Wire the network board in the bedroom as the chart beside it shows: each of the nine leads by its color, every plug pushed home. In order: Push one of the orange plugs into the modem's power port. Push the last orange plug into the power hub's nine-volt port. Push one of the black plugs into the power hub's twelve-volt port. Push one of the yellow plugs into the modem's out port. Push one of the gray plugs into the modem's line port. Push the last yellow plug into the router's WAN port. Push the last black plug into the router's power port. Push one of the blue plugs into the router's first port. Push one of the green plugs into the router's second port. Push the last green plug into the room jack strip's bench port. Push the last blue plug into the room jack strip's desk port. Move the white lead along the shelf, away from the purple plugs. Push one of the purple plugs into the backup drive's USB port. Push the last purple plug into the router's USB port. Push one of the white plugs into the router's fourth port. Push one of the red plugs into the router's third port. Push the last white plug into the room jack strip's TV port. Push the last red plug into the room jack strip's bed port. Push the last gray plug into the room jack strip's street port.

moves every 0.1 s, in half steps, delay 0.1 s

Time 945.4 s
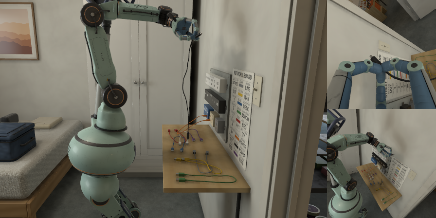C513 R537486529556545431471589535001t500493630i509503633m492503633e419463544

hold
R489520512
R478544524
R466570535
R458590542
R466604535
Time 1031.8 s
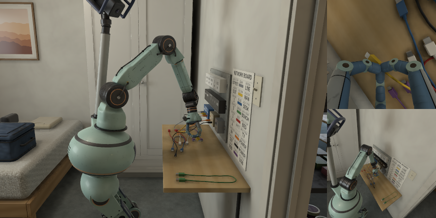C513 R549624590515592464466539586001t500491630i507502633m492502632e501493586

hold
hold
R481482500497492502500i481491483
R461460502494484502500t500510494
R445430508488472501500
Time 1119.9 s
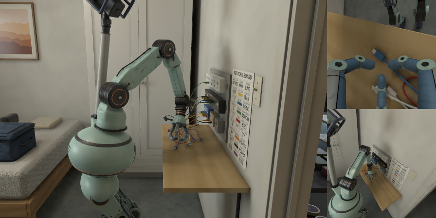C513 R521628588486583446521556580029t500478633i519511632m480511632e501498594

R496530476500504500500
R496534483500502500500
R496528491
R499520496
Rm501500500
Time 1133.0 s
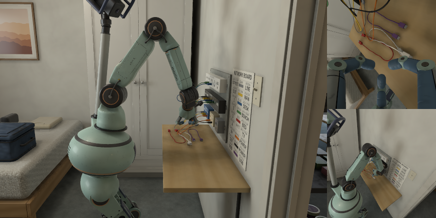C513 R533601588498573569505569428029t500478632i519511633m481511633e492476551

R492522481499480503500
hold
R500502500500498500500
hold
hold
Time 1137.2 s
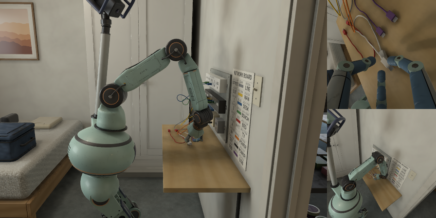C513 R541625589485572568515569430028t500478647i519511647m481511647e516500550

R499518506
hold
hold
hold
R500502500t500505500i491495500m505497500
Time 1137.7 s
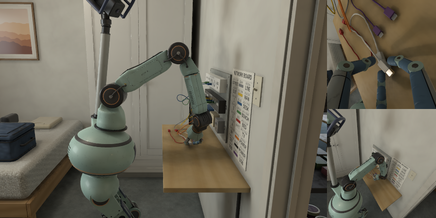C513 R541630590485572568515569430028t500478647i519511647m481511647e518503551

R498506501
R497506499t500505500i495497500m505497500
R499504498t500505500m501499499
Rt500505500
R502496499t500502499i495498498m506498498
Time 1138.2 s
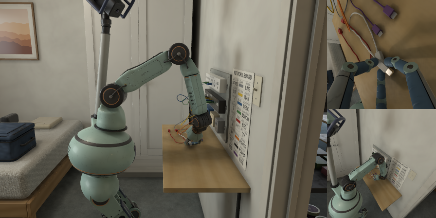C513 R540631590485572568515569430016t500485647i514507647m484508647e519504551

R502482499500504500500t500503498i490495496m510495496
R500466500498512501500t500506496i485493492m515493493
R499464498496524505500t500507496i485493492m515493492
R502470499496536508500i485495492m515494492
R503478498497542509500
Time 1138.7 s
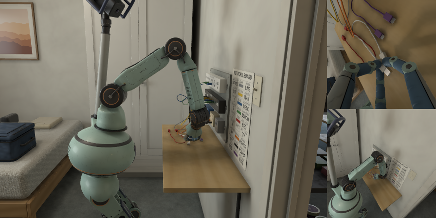C513 R541624590493573568504568427008t500491643i512503646m486505646e515498551

R503482498497542509500t500502499
R503484498497542509500m515496493
R502484499497542509500t500501499i484496492
R503484498498542511500
R503484498499542510500i484497492
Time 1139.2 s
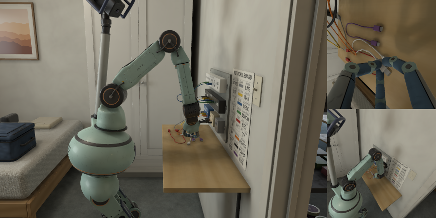C513 R542619589512575565469565430008t500491643i512503646m486504646e508490552

R503486498499544510500
R504488495499542510500m516497493
R504488495501542512500
R503488493499542513500t500501500
R503490493500542514500
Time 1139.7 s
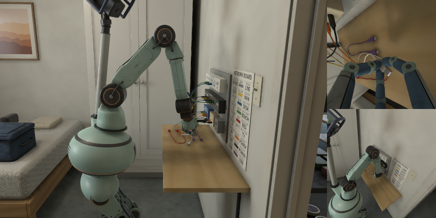C513 R544616588529578556437559449008t500491643i512502646m486505646e502484554

R502492492502542513500i484498492
R499494491502542513500m516497492
R499492491500540514500
R499494491500540514500
R498496489500540514500
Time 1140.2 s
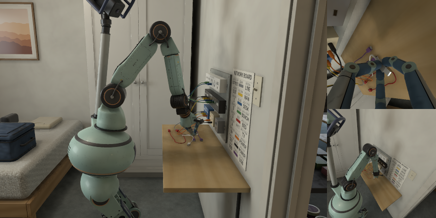C513 R544614585537582543416550479008t500491643i512503646m486505646e496479557

R495496489501540516500
R495496489499540517500i483499492
R495498489498540516500
R497498488498540516500
R496496486499542517500
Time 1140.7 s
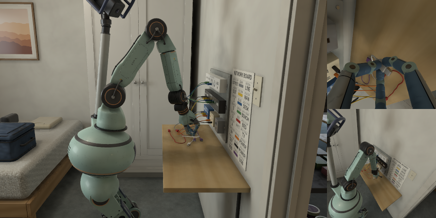C513 R543613581539588529408536513008t500491643i512503646m486505646e491476560

R496496486498542516500
R497496488497540514500
R498496487497540514500
R499496484497542514500
R501494483496542512500t500500501
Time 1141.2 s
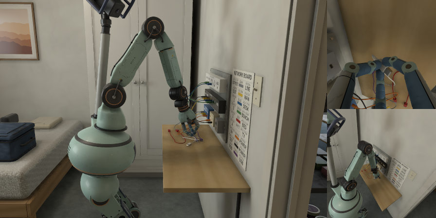C513 R542613577534593513415524548008t500491643i512503646m486505646e487474562

R502492484496542512500
R502494484497542509500
R500494486496542508500t500500499
R500494486496542508500i482499491
R500494486497544507500
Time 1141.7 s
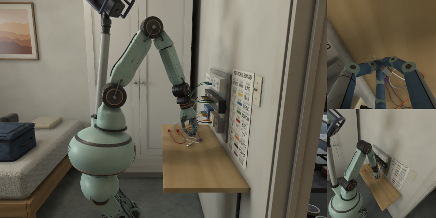C513 R542611573527596498438519576008t500491643i512503646m486505646e486473563

R500496486499544506500m517497492
R498498487499542506500t500500501
R497498488499544506500
R495498489499544506500
R493500490499542506500
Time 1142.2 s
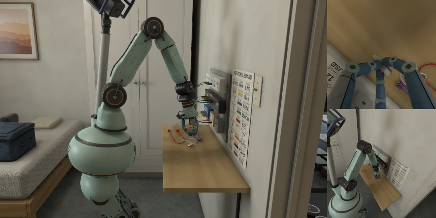C513 R541610569518597487474518595008t500491644i512503646m486505646e486474564

R493502490500542507500i482500491
R492502488502544506500
R492504488502544506500t500499500
R491502489502544506500
R490502492502542506500
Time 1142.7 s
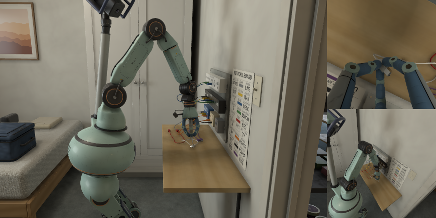C513 R538611566506598482513517598008t500491643i512503646m486505646e489475565

R492504491502542506500
R491504489502544506500
R489504491502542506500
R490504492502542506500
R492502491504542507500
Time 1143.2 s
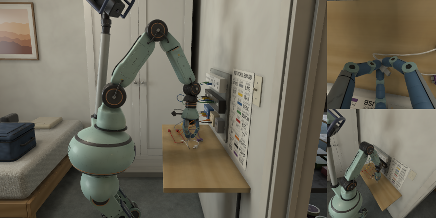C513 R535611563494598484549517585009t500491643i512503646m486505646e491477563

R491502489504544507500
R492502491504544507500
R492502491506542508500
R493502493504538507500
R497502495502524503500
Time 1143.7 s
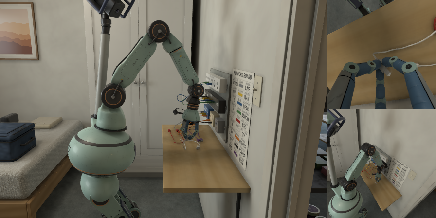C513 R532612561482598493578518560009t500491643i512503646m486505646e494478560

hold
R500500500501502502500
hold
hold
hold
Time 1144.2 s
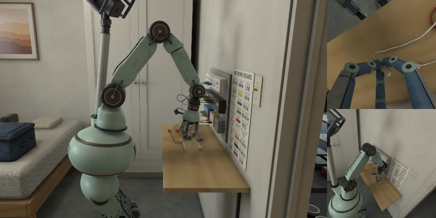C513 R532612561480598495582519554009t500491643i512503646m486505646e495479559

R496502498501518502500
R494502494504536507500
R494502492507542507500
R496502491507542507500m518497491
R496502493507542507500
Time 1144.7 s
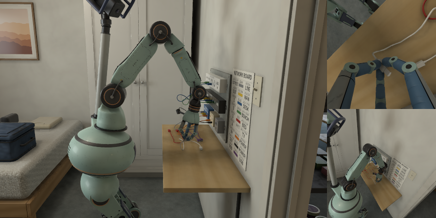C513 R531612560476597504592521532009t500491643i512503646m486505646e496480557

R496502493508542509500
R496504493508542509500t500499501
R496504493508542509500
R496504493508542509500
R496504493508542509500
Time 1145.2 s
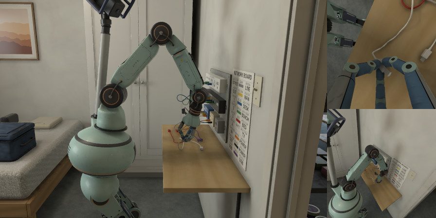C513 R530613559473594521596528496009t500490644i512503646m486505646e498481552

R497506492509542511500
R497506492509540511500
R497506492509542511500
R496508493509540511500
R496510493509540511500
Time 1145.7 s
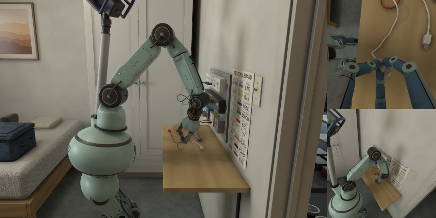C513 R529615558476589539584539463009t500490644i512503646m486505646e501483545

R496510493509542511500
R496510493508542512500
R496510493509540513500
R496512493511540512500
R494514492511540512500
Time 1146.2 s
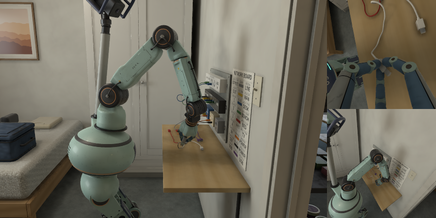C513 R528617556484583554560551438009t500490644i512503646m486505646e503486538

R494514492509540513500
R496514493509540513500
R496516493509540513500
R494518492509540513500i482500492
R496520493507540514500
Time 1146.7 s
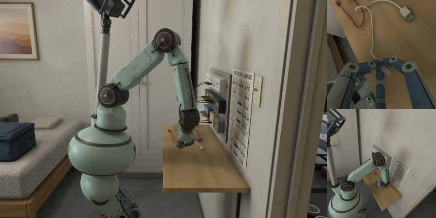C513 R527621555496577564527563427009t500490644i512503646m486505646e505490531

R496520493508540516500
R496526493510540515500
R497532492508536512500
R497534495504524509500
R498532497
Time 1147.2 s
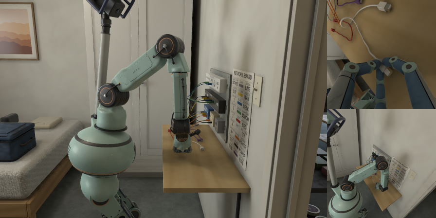C513 R527628553510572569492569428009t500490644i512503646m486505646e508497524

R499520498500504500500
R500508500500502500500
hold
hold
hold
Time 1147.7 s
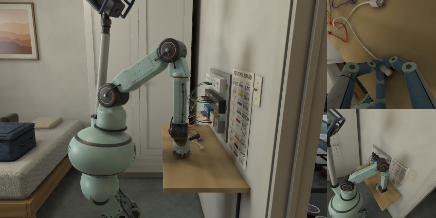C513 R527632553511572569488570429009t500490644i512503646m486505646e511501522

hold
Ri491499496m509498496
Ri499500500m501500500
Rt500498500i502501500m498501500
Rt500495500i503502500m497502500
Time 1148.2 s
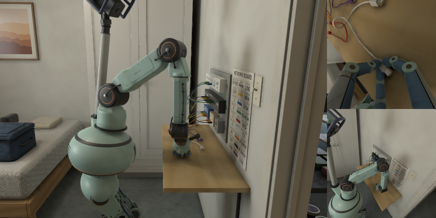C513 R527632553511572569489570429011t500490644i513503646m485505647e511501522

R500498500t500492501i506505500m495504500
R500494500t500492502i506507500m495505500
R500484500t500494502i504505500m498504500
R500474500t500496501m500502500
R500464500i500501500
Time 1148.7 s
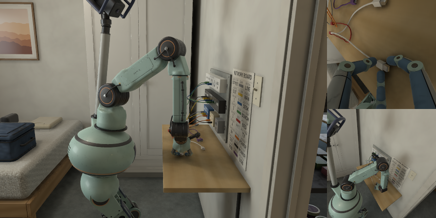C513 R527629553511572569489570429027t500480646i519510646m480510646e510499522

R500464500
R500478500500498500500
R500492500
hold
hold
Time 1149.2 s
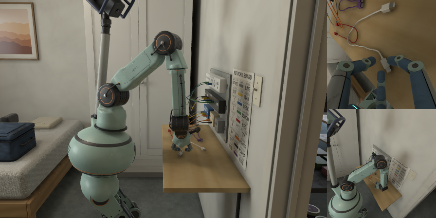C513 R526623553511572569489569429028t500479646i519510646m480511646e506493524

R506484520
R513468542502496499500
R523460571502492499500
R531462597502490499500
R534476609500490500500
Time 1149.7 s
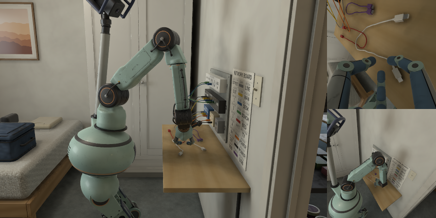C513 R530617564508572569492570429028t500479646i519511646m480511646e504489532

R536492615500490500500
R537502617502490499500
R539510613502490499500
R544526603500492500500
R548540583500496500500
